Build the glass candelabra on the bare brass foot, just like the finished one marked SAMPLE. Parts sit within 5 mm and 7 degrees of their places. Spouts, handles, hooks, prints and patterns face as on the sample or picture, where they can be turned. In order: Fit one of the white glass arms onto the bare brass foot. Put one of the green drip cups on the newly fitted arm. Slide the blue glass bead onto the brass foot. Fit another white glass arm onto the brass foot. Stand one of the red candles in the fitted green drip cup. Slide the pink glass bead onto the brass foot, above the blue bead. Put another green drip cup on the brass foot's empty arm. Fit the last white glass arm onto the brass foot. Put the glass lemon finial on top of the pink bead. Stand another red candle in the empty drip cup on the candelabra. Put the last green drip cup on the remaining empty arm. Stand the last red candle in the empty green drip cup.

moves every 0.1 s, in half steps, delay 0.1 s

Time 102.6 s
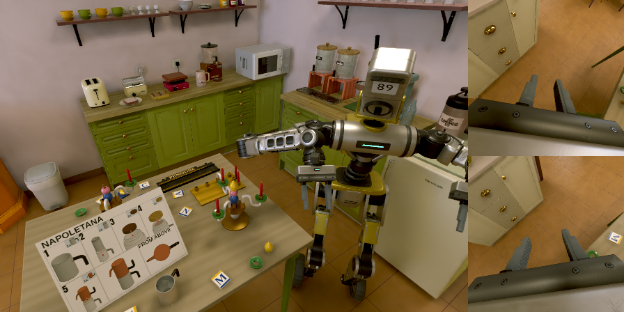C533 R555644396498571430400500503056e508636474 L649644369464571440414500551030e733641411

B492500425
R498500501 B492500421
B492501419
B491501419
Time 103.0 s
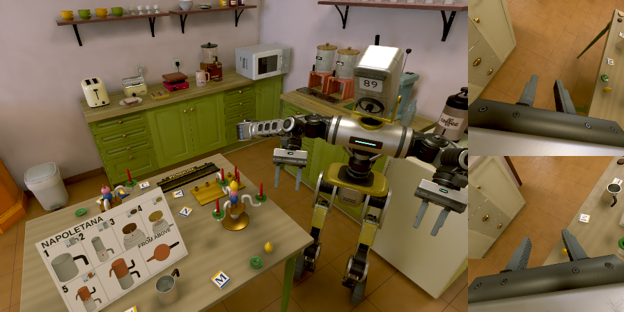C533 R536644421482571432404500526056e507636507 L620644373451571449428500569030e712641394

B491501420
B491500421
B492500423
B492501426
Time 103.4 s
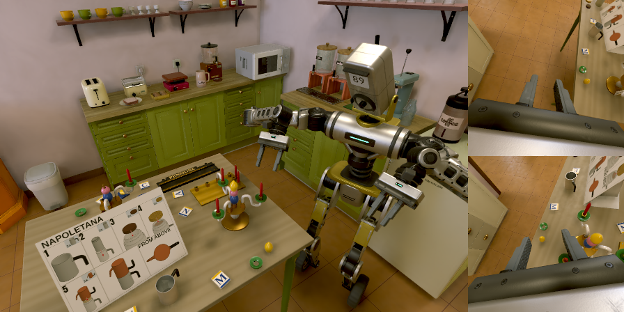C533 R522644451466571438413500549056e516636541 L592644384440571463447500585030e687641382

B493501431
B493500436
B494500442
R500500500 L500500500 B494500449
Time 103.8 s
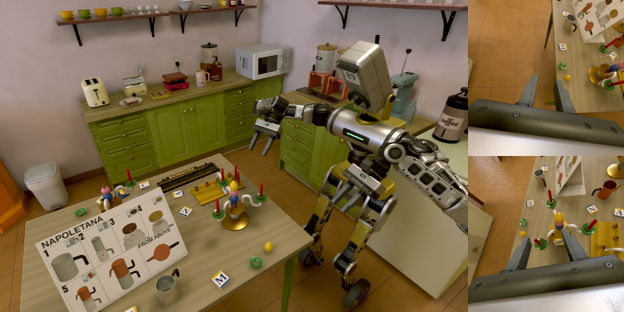C533 R517644478454571447425500566056e529636569 L571644398434571476466500594030e663641377

B495500457
B496500465
R501500498 B498501474
L502502499 B498500483
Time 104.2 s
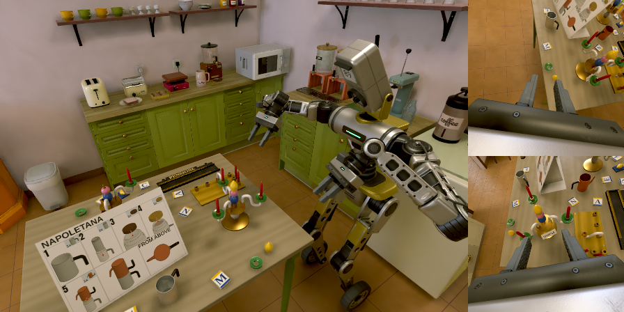C533 R516644495448571453433500575056e541636585 L560644408432571484477500597030e647641377

R501500496 L503502497 B499500492
hold
hold
hold
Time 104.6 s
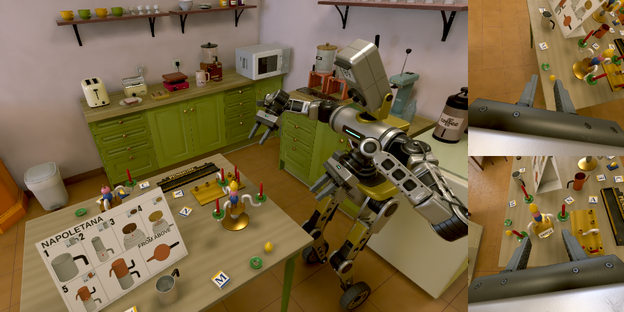C533 R516644497446571454435500576056e544636588 L559644410431571486480500598030e644641377

hold
L492514498500502500538
L484534497500504500500
L473558494500508500500
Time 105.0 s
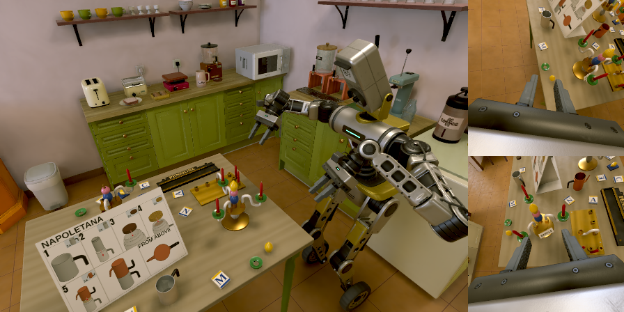C533 R516644497447571454435500576056e544636587 L558646410431571486481500598044e644641377

L462576494500510502500
L457588492500512502500
L455594490500512502500
L455596490500514502500
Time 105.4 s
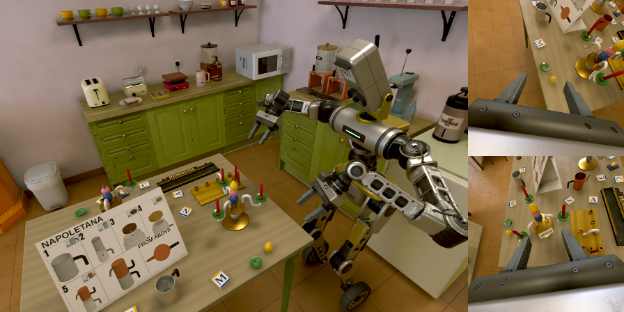C533 R516644497447571454435500576056e544636587 L551660408430571491487500599068e646648377

L455596492500514502500
L453596492500512502500
L453594492500512502500
L455594492502512502500
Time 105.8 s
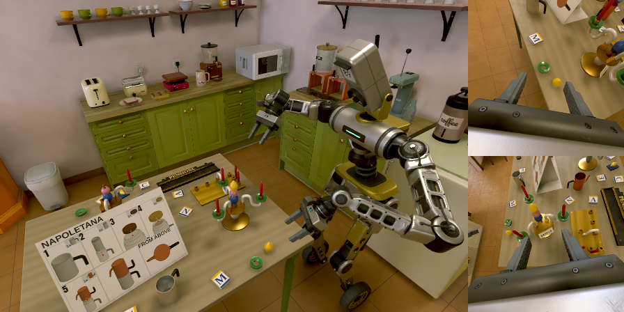C533 R516644497447571454435500576056e544636587 L539684406429570498498500600068e645657380

L455594492502512502500e478532518
L454590494500510502500e469528520
L454580496500508502500
L463560500
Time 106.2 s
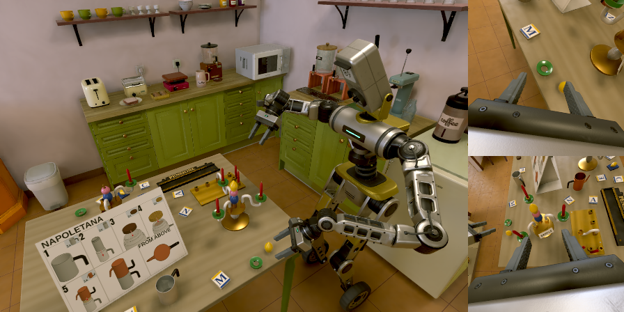C533 R516644497446571454435500576056e544636587 L529704404428569505506500600068e640665384

L475540501500502500500
L487518501
hold
hold
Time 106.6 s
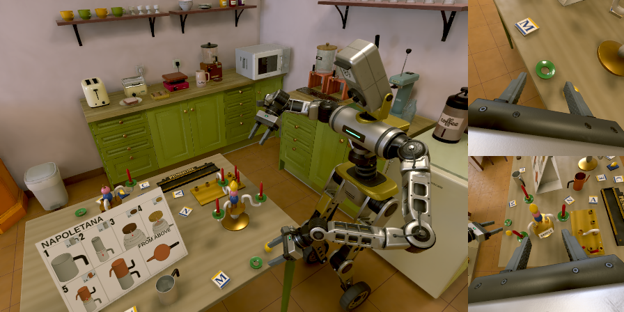C533 R516644497447571454435500576056e544636587 L525712405428569506508500600068e635669387

hold
hold
L500498498
hold
L500498498
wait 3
L487512501
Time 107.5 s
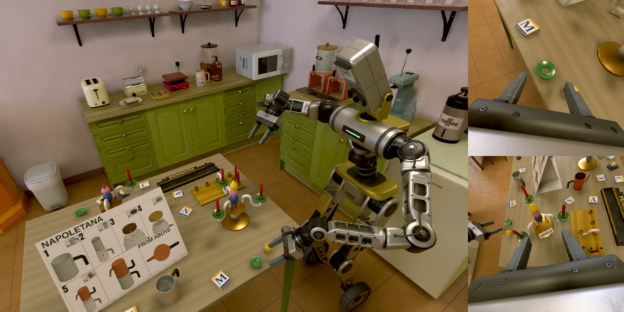C533 R516644497447571454435500576056e544636587 L525711404428569506508500600068e635668387

L473524502
L460536505
L454542504
L458540503
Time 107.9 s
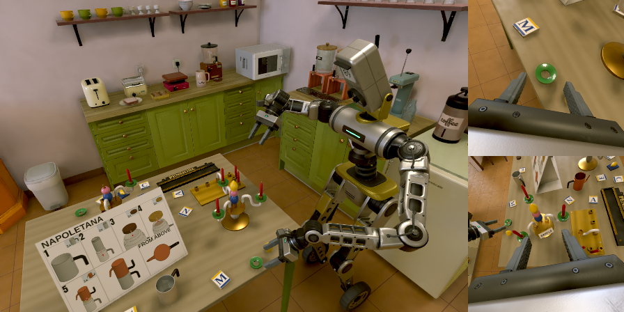C533 R516644497446571454435500576056e544636587 L520716405428569506508500600068e630670390

L469532503
L479522502
L485512501
L492506500
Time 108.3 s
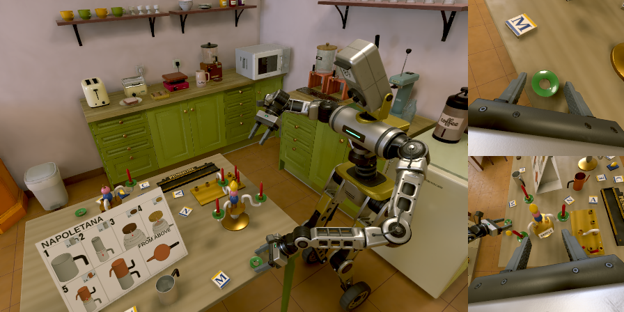C533 R516644497446571454435500576056e544636587 L512723405428569506508500600068e623673396

hold
hold
L502500500500500500473
hold
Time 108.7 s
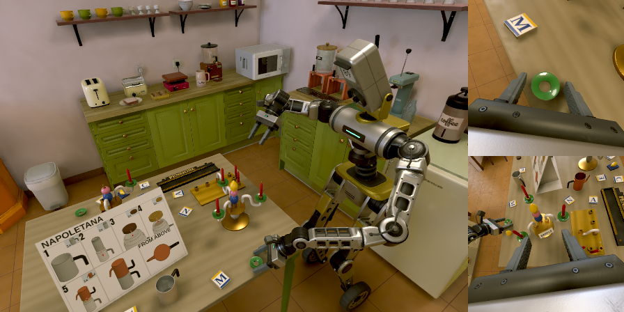C533 R516644497447571454435500576056e544636587 L511724405428569506508500600068e622673397

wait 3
L500500500500500500492
hold
hold
R510510490500498500497 L500484500
R523524479 L500466500
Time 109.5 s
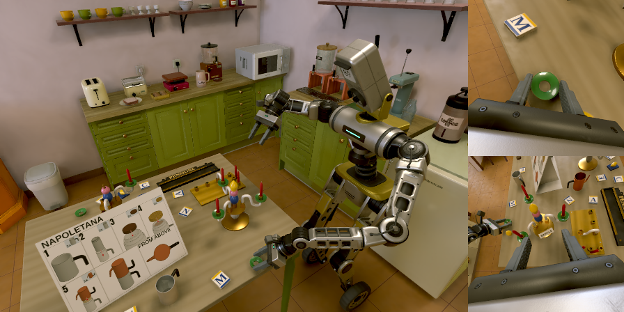C533 R516644497447571454435500576056e544636587 L511724405428569506508500600048e622673396

R539542464500496500500 L506440499500498500500
R550556452500492500500 L516422500
R558564443500490502500 L532414503500494500500
R559568437498492502500 L546414504500492500500
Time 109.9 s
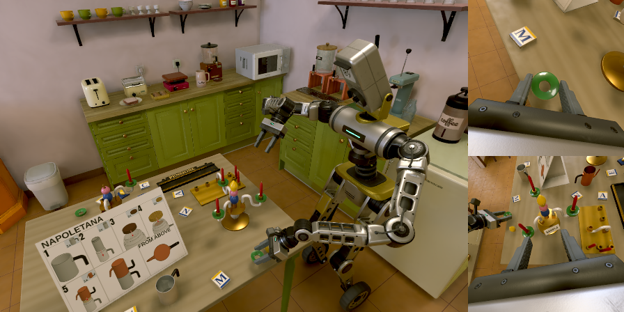C533 R524652490448571452432500574053e541639582 L513712405428569505507500600048e624669392

R554570434498492500500 L554414504500490500500
R548570431500490500500 L556416504500490500500e538466467
R540572429500490500500 L556416506500490500500
R533574425498492502500e497544432 L556416506500492498500
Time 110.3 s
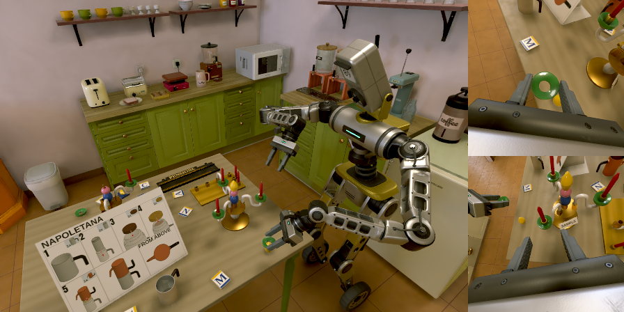C533 R536667476451570448428500569053e537648569 L524693406427569499500500600048e633663385

R521572423498492502500e499538438 L556416504502492498500
R511572421500490500500 L556414504502490500500
R497572420500490500500 L558416507500490500500
R486568417500490502500 L556416506500490498500
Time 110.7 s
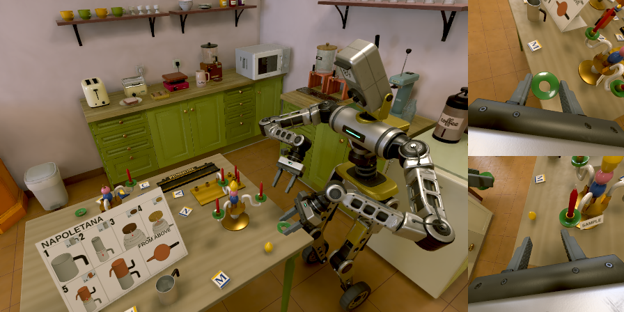C533 R541681461454570445424500565053e537657554 L535677407427569495494500600048e640656380

R479568418498492502500 L556416504500490498500
R477568419498492500500 L556416504500490500500
R476568425500492500500 L554418506500492500500
R475566435500494500500 L548426505502492498500
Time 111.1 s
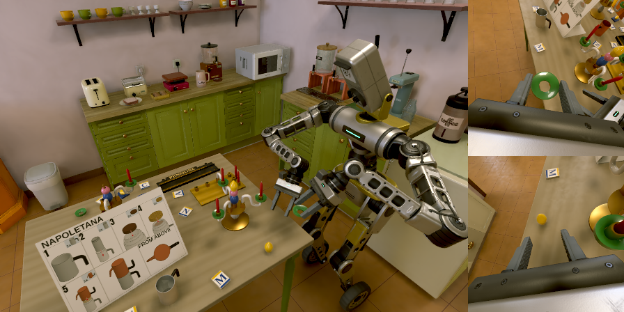C533 R537699440458569442419500559053e540664542 L549656408428569489485500599048e644648378

R477552454 L536444504502494498500
R481536473 L524464503500496500500
R488518489 L512482501
hold
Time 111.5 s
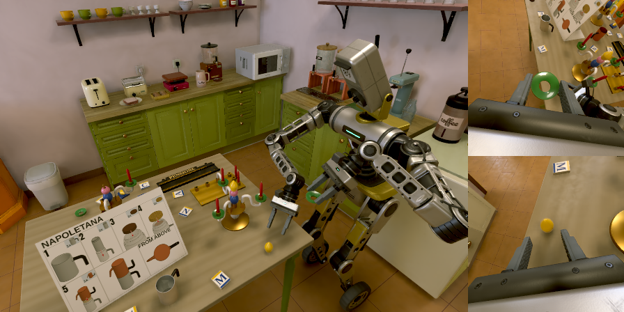C533 R533710430459569441418500557053e544669534 L558644409429569486480500598048e645642377

hold
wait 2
R500500500
L498502502
hold
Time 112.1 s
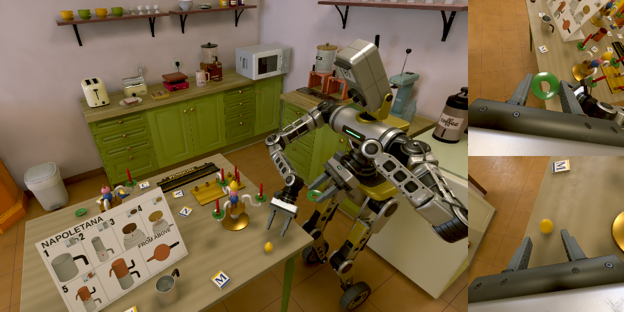C533 R533711430459569441418500557053e544669533 L558643409429569486480500598048e645642377

hold
hold
R494512490
R484526478e506500481
R478538469
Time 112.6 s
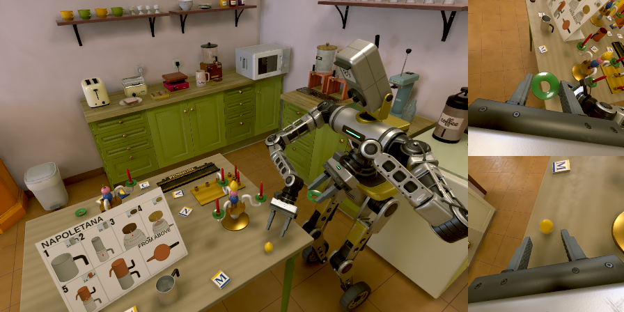C533 R532712429459569440418500557053e544669533 L558643409429569486480500598048e644642377

R475542464
R476540468
R481532473
R488522481
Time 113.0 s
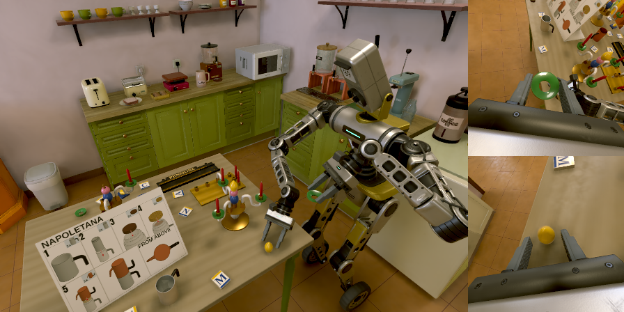C533 R527721422459569441418500557053e548671525 L558644409429569486480500598048e645642377

R492514488
R495506495
hold
hold
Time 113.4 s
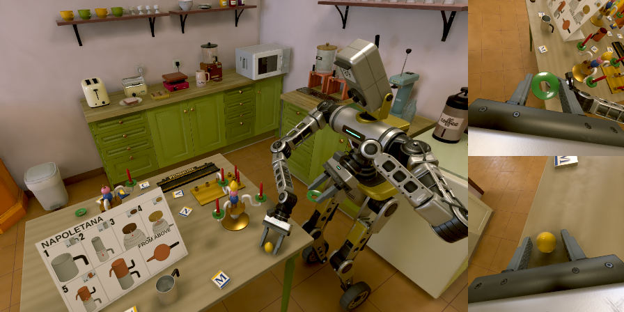C533 R525724419459569441418500557053e550671522 L558643409429569486480500598048e645642377

R500500500500500500471
hold
hold
hold
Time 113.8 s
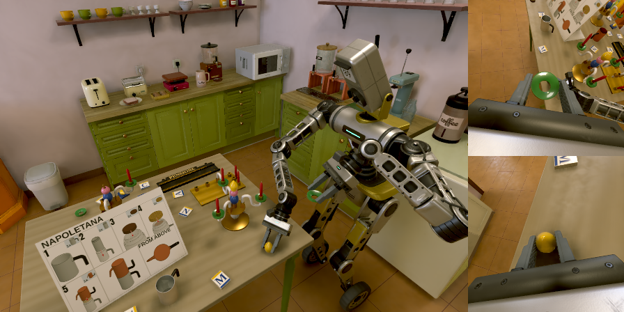C533 R525724419459569441418500557032e550671522 L558643409429569486480500598048e645642377

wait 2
R500482500500500500490
R500460500
R499432504
R498410508500502500500
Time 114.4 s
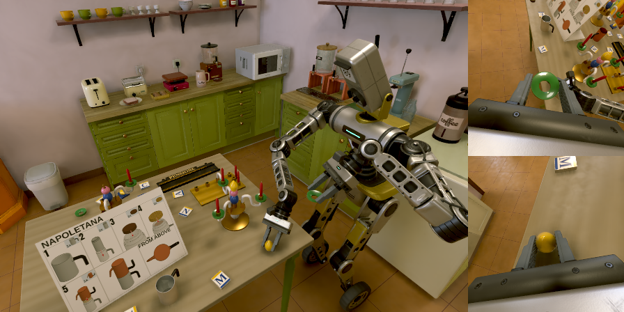C533 R525720419459569441418500557032e548670522 L558643409429569486480500598048e645642377

R497398514500504500500e470454514
R498394520500506500500e471448512
R497392522500508500500
R497394524500508500500
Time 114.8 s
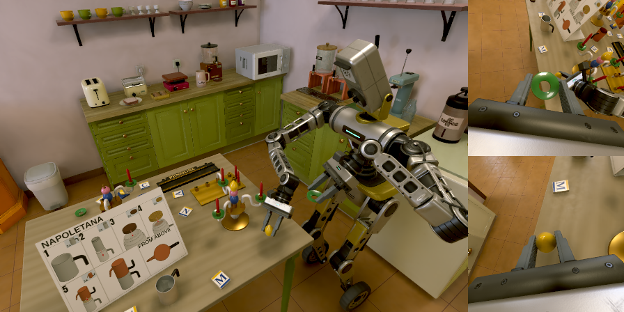C533 R525699422457569442419500559032e542660526 L558644409429569486480500598048e645642377

R495396532500508500500
R495400542500508500500
R492408556500508500500
R491418568500508500500
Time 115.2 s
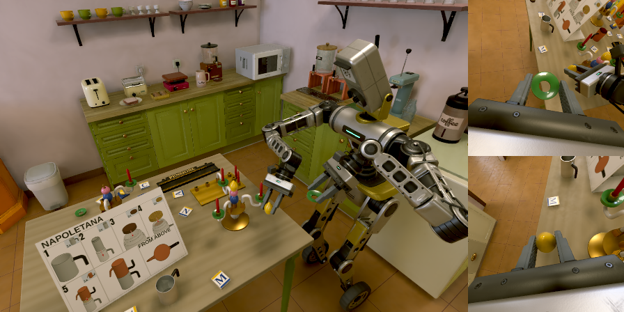C533 R524676429454569444423500564032e538650530 L558643409429569486480500598048e645642377

R488434583500508498500
R487448595500508498500
R488460602500506500500e491478586
R487464604502506500500
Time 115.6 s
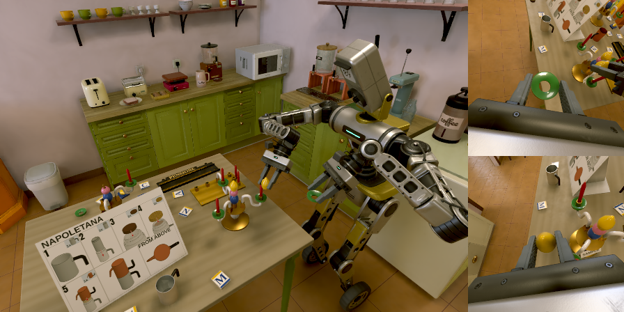C533 R522661446451569447427501568032e534644543 L558643409429569486480500598048e645642377

R485466603502508500500
R485466603500508500500
R487466604500508498500
R487466604500508498500
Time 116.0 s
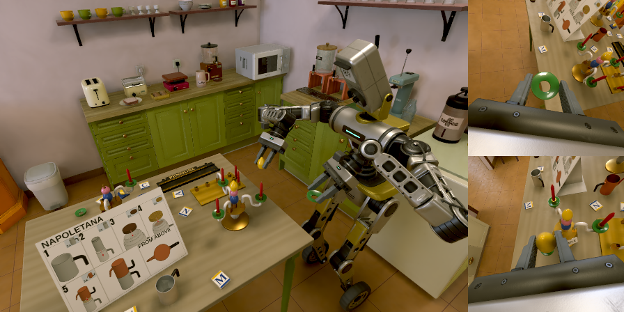C533 R519654466448569449430500571032e535640563 L558643409429569486480500598048e645642377

R486466599500506500500
R487470594500506500500
R490478572
R494486546500504498500
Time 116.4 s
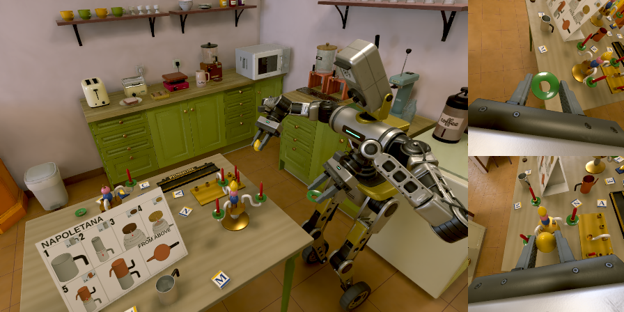C533 R516645491446569452434500575032e541638582 L558643409429569486480500598048e645642377

R495492521
hold
hold
R500500500
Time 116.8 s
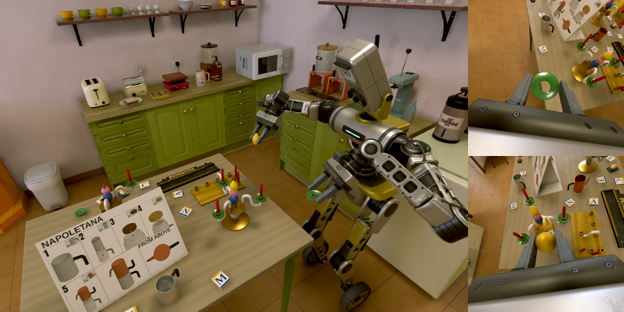C533 R516643497446570453435501576032e544637587 L558643409429569486480500598048e644642377

hold
B500500496
B500500488
B500500478
R500500502 B500500469
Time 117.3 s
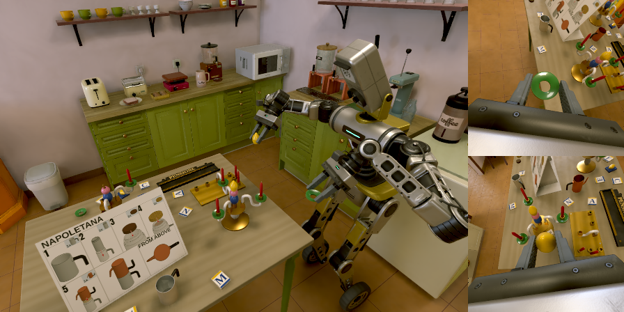C533 R516643499445569454436501577032e545637589 L557643411429569487482500598048e642642377

L500500502 B499500461
B499500454
R500500502 B499500446
R500500502 B500500440
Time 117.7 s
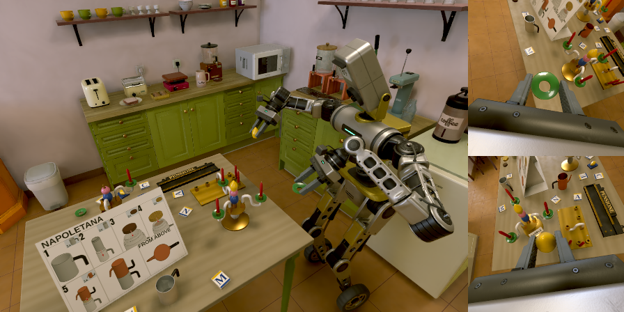C533 R516643514440569461446501584032e556637600 L547644421428569495493500600048e628642378

L498500502 B500500434
B499500429
B499500425
B499500422
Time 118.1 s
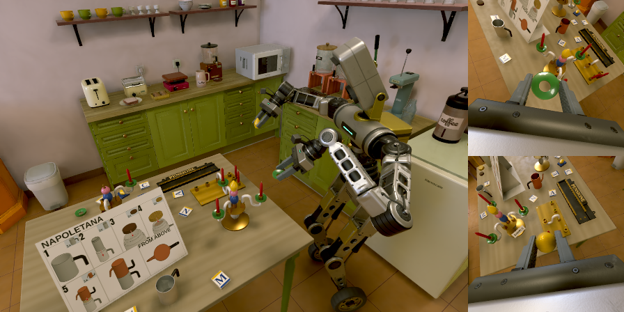C533 R520644539433570473463501593032e576637616 L532644443428569509513500599048e603642384

B499500420
R500500502 B499500419
B499500419
B499500420
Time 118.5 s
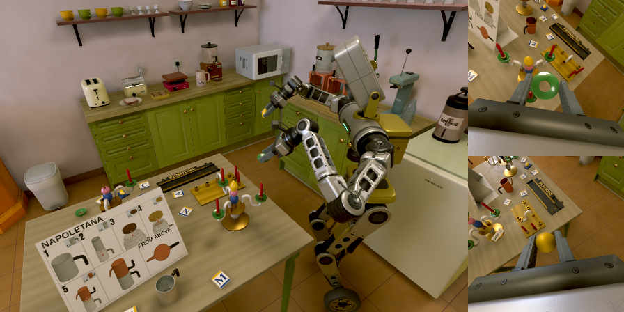C533 R532643568429569490487501599032e606637629 L520644471432569526536500593048e575642397

B499500422
B499500424
B499500428
R499500498 B499500433
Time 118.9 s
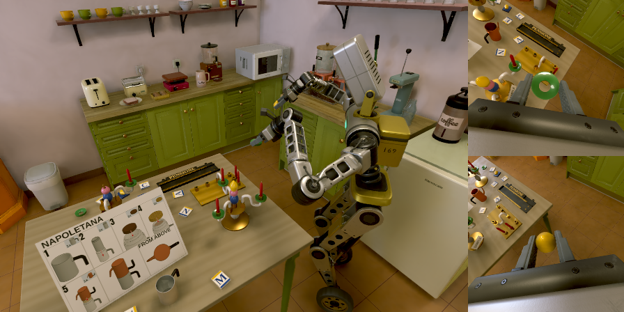C533 R551643593428569507511501599032e637637635 L516644502441569542557500582048e552642417

B499500439
B500500445
B500501452
L499500499 B500500460
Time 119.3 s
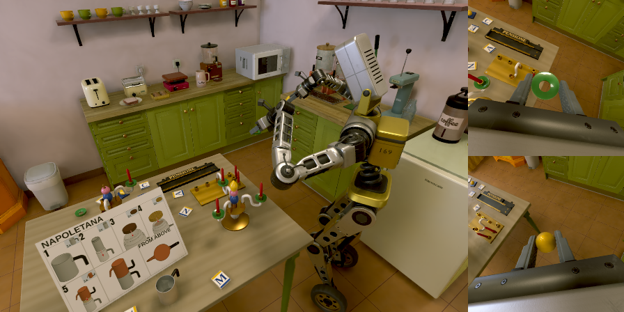C533 R570644609431569521529501596032e661637634 L519643526450569552572500570048e537642436

B499500469
L500498497 B499500477
R498500499 B500500485
R497500497 L500500497
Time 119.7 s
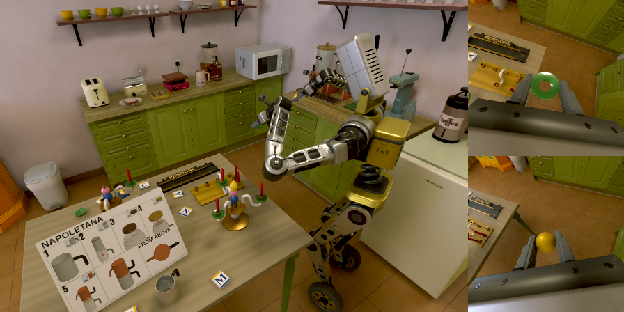C533 R581644616434569528539501592032e675637631 L521643539455569557579500562048e531642447

hold
hold
hold
hold
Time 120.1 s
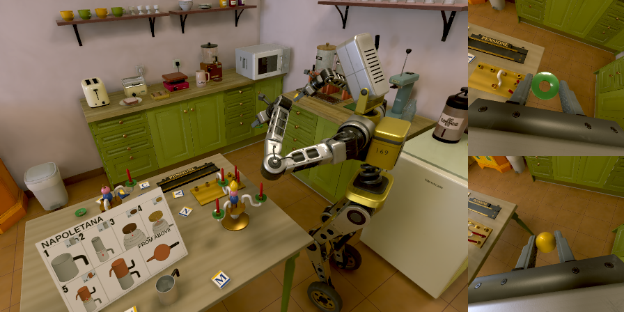C533 R581644616434569528540501592032e675637631 L522643540456569558579500561048e530642448

hold
B502500498
B509500492
B519500482
B530499472
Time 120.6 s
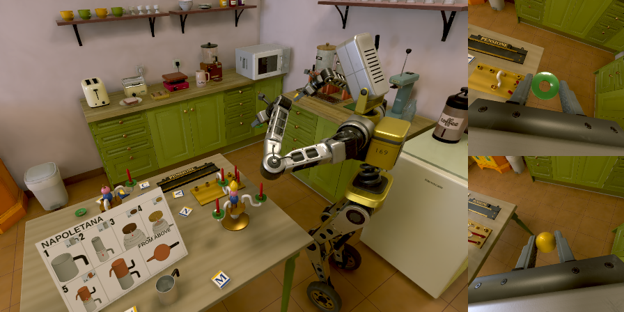C533 R582643617434569529541501591032e675637631 L521643541456569558580500560048e529642450

R499502504 B540499464
L499500504 B548498456
B554498450
B559497445
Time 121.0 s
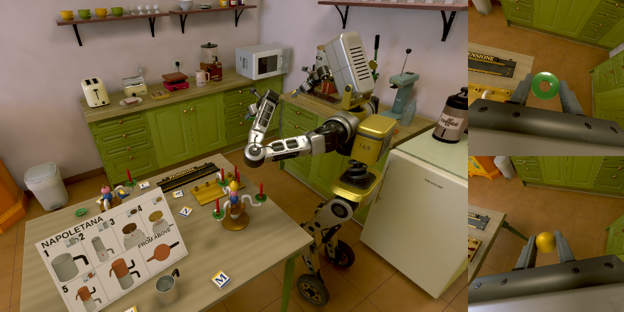C533 R581643634438569536550501586032e676637638 L513643565463569562586500552048e511642473

B563496441
R502500501 B566496438
B567496437
L502500501 B567496437
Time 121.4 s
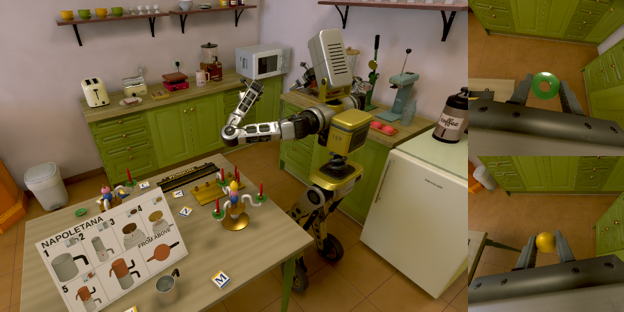C533 R585644662445569546565501576032e680637649 L506643606474569568593500536048e487642516

L502500501 B565496440
B561497443
R500500500 B555497448
B549498454
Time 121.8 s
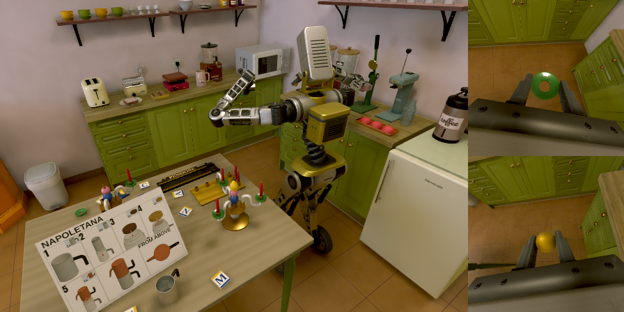C533 R595644691454570555578501563032e685637660 L506644650487569571598500518048e471642565

B541498461
B533499469
L500498496 B523500478
L498498496 B513500488
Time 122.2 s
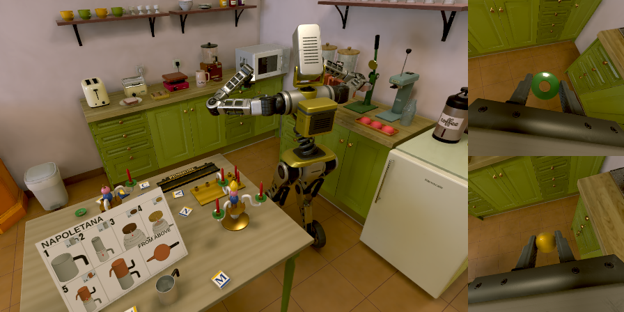C533 R604644708461570561585501553032e689637666 L511644679496569572600500506048e466642598

R496498496
L500498496
R500498498
hold
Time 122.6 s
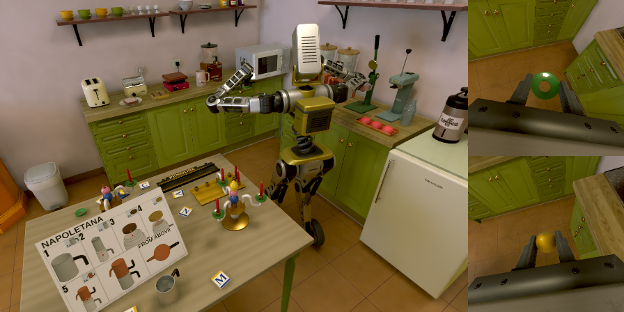C533 R605644711463570561586501551032e690637668 L512643683498569572600500503048e465642603

hold
hold
hold
B501500501
B504500504
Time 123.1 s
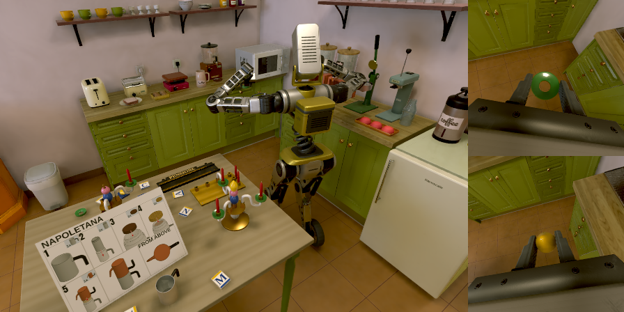C533 R605644710463569562586501551032e690637668 L512643683497569573600500504048e465642603

B508500508
B512500512
B516500516
B520500520
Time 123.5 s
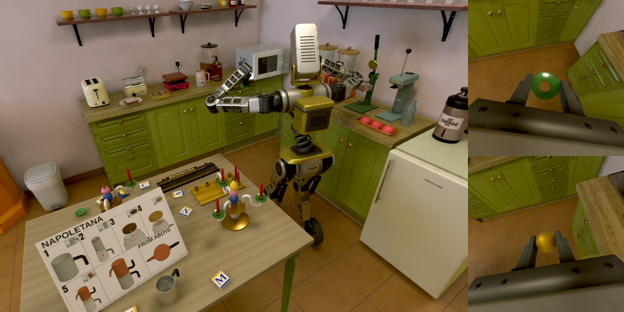C533 R600644714461569560584501554032e687637673 L508643684495569572600500506048e464642603

B523501523
L498500500 B527501526
R498500500 B530501529
B533501533
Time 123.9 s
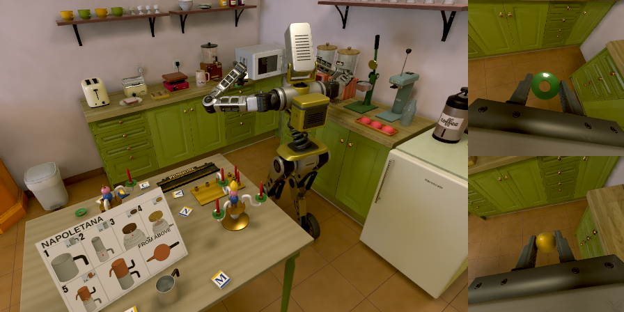C533 R587643725457569557580501560032e678637688 L497643688490569572599500514048e460642604

B536501537
B540501540
B543502542
R498500501 B546502545
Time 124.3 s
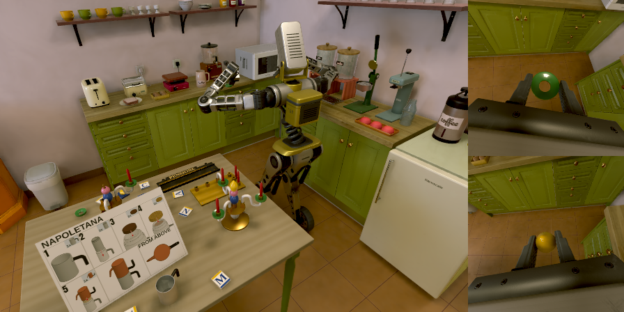C533 R565644739450569552573501569032e660637712 L480643692482569570597500525048e453642604

B549502549
B552502552
B554503554
L498502499 B557503556
